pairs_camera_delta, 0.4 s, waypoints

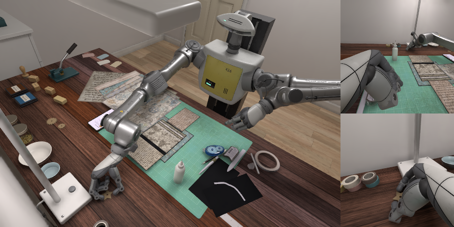R -213 287 687, 16 99 7, -92 17 -35, 16, tips 16 27 122, 18 72 124, 7 47 80, -11 44 71. L 247 42 850, -67 37 64, 48 -43 76, 0, tips 22 -48 87, 19 -50 134, 6 -47 80, -11 -43 71. Camera 696, 8 -73 -68

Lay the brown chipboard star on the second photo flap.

R: position x=+0 y=+1 z=+2 rotation rx=+0.1 ry=-0.5 rz=-0.2 grip=-11 thumb thumb_x=+1 thumb_y=+7 thumb_z=+1 index index_x=+1 index_y=-10 index_z=+0 middle middle_x=+0 middle_y=+0 middle_z=+0 ring ring_x=+0 ring_y=-1 ring_z=+0 | L: position x=-1 y=-1 z=+0 thumb thumb_x=+0 thumb_y=-1 thumb_z=+0 index index_x=+0 index_y=-1 index_z=+0 middle middle_x=+0 middle_y=+0 middle_z=+0 ring ring_x=+0 ring_y=+0 ring_z=+0
